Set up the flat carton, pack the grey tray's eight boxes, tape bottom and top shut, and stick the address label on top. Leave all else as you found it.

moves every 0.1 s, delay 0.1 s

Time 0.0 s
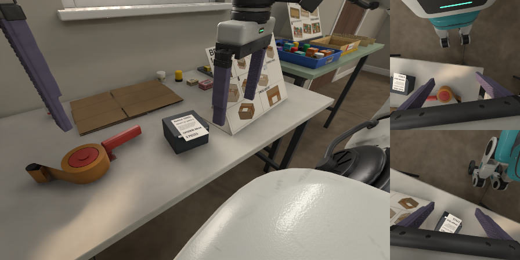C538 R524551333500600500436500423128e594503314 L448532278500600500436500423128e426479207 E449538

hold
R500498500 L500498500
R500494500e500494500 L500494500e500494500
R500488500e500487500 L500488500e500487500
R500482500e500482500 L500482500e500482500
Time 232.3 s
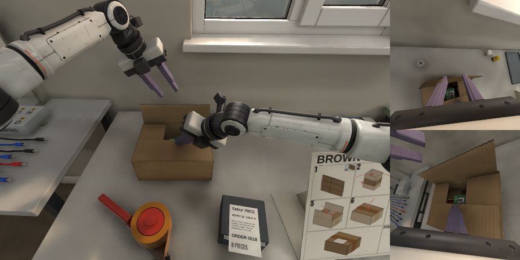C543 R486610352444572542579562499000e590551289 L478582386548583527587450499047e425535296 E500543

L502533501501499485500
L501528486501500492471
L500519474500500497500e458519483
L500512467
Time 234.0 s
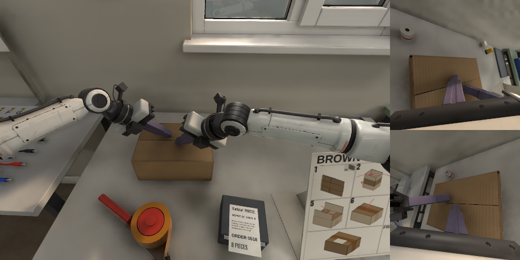C543 R486610352444572542579562499000e589551289 L478610361560574530578438499000e395556279 E500543

R503486499 L499489501
R505474496 L497475505
R509464491 L491463510
R513458489e518477495 L485459512
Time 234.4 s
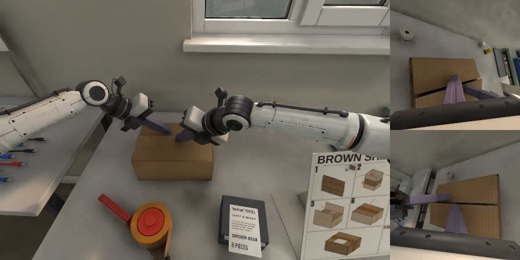C543 R487602350445572542579561499000e593546289 L477602362560575529578438499000e395552281 E500543

R516458493501500500500e518475494 L478458506499500500500
R516460500502500499500 L473460495497499500522
R509468513507501495500 L472471478491496500500
R499477526513503491500 L473485462483493501540e479484484
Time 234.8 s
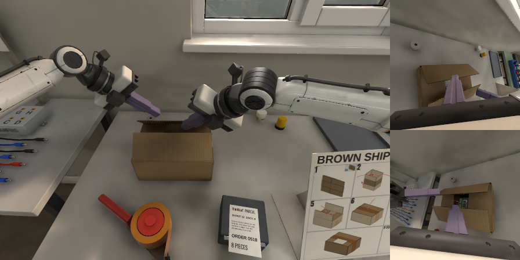C543 R494583350448571547581559502000e597536287 L465584360559577525579438505000e389545278 E500543

R491490532518504487500 L474502449478490504540e478486481
R488500532521505484500 L475516441475487507540e479492479
R488506527523505483500 L477527439474485509540e482497480
R489508521525505484500 L479535440475484511521e486501483
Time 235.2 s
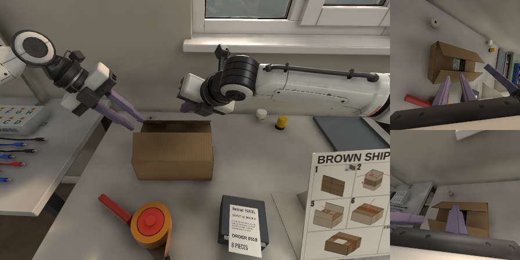C543 R490581363467563570592537510000e584533293 L455589336548587507579453540059e380540269 E500543

R491508515525504485500 L483541442476483511500e489505485
R494507510526504486500 L488544444476482509500e491505487
R499507505526503488500 L494544447477481507500
R503507500525501490500 L498541450479482506500
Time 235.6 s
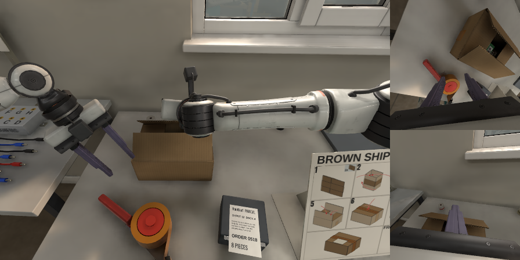C543 R487584368481541589598514514000e571539296 L449604314537592490570480568061e376543263 E500543

R506506498520500493500 L501531461484486504500
R506505497514500495500 L502521474489490502500
R504503498 L501510487494495501500
R501501499502500499500
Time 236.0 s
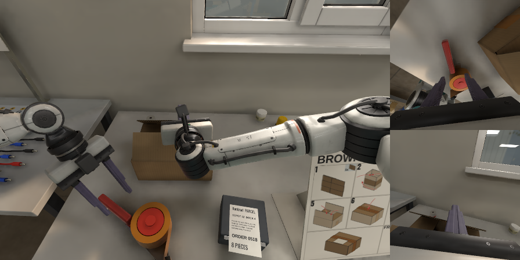C543 R490586367485519597599500515000e569545295 L449616299535591477555499583061e374546260 E500543

R501500500
hold
hold
hold
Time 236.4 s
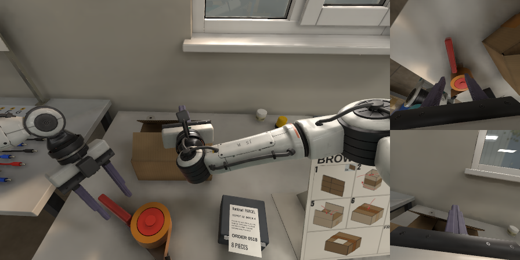C543 R490586367485518597599500515000e569545295 L449617299535591477555500583061e374546260 E500543

L500508500
L500518500
L500529500500499500500
L500536500
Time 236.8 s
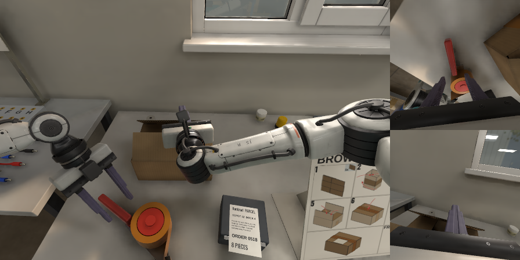C543 R490586367485518597599500515000e569545295 L449626299535591477555500584061e375549261 E500543

L499535500
L500529500
L500520500
L500512500e501501501
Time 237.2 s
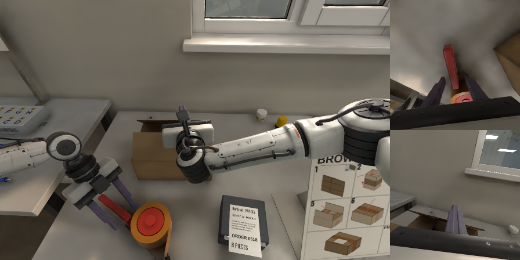C543 R490586367485518597599500515000e569545295 L449637299535590477555500584061e377554261 E500543

L500505500
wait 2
L500500500500500500460
L500500500500500500460
L500500500500500500460
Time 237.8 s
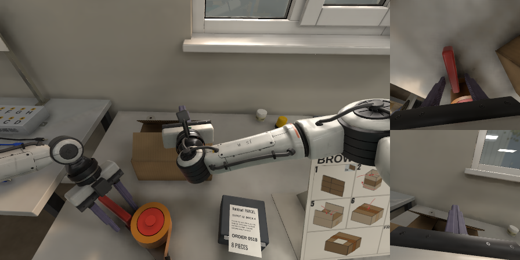C543 R490586367485518597599500515000e569545295 L449638299535591477555500584060e377553262 E500543

L500500500500500500460
L500500500500500500471
hold
hold
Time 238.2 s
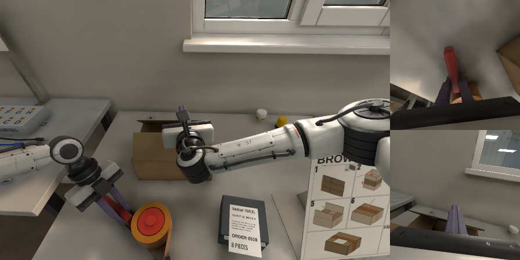C543 R490586367485518597599500515000e569545295 L449638299535591477555500584022e377553262 E500543

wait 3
L500495500
L500489500
R500500500 L500477501
L499465502501500499500
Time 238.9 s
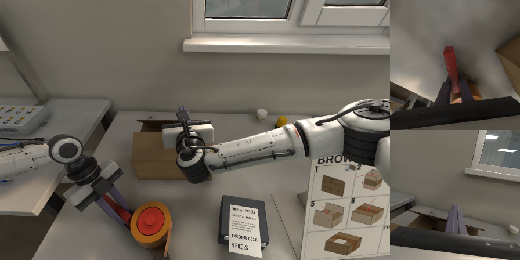C543 R490586367485518597599500515000e569545295 L449633299534591477555500584022e376552261 E500543

L492455507505502500500
L485450513510505501500
L478447520515508503500
L475447525519509504500
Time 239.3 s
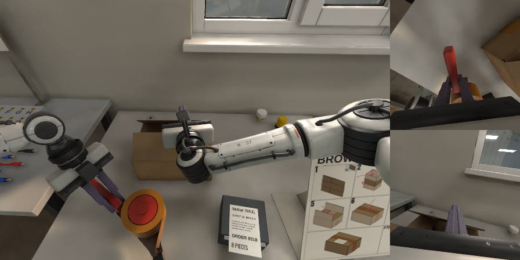C543 R490586367485518597599500515000e569545295 L442612305530595490561490579022e372543256 E500543

L476445529521510505500e491478486
L480444531523510506500
L487442534524508506500
L493442535524507506500
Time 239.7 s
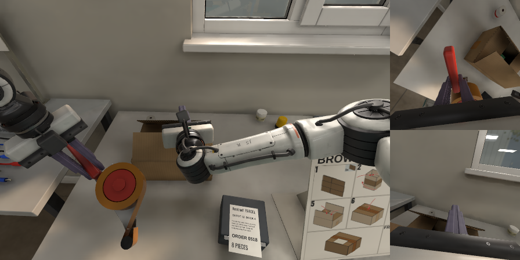C543 R490586367485518597599500515000e569545295 L434588318521596520573471562022e369535251 E500543

L500442538525507506500
L507443540525506505500
L514445541525505504500e506490512
L521447541525505503500e508490515
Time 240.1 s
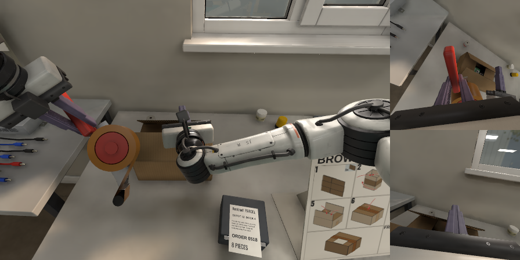C543 R490586367485518597599500515000e569545295 L435566334515586549581460544022e371531255 E500543

L528449540524506502500e511491519
L533452538524506501500e512495520
L539456536524507500500e514496521
L542462531523509500500
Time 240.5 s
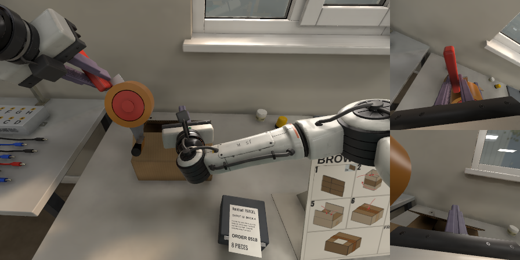C543 R490586367485518597599500515000e569545295 L448545351517562576585452520022e377528264 E500543

L536472522517508500500
L525483513511506499500
L512492506506503499500
L504497502
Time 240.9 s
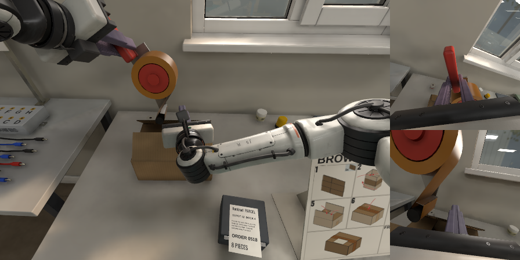C543 R490586367485518597599500515000e569545295 L461534360525544586587450500022e381528270 E500543

L500499500
hold
hold
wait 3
L499499499500500498500
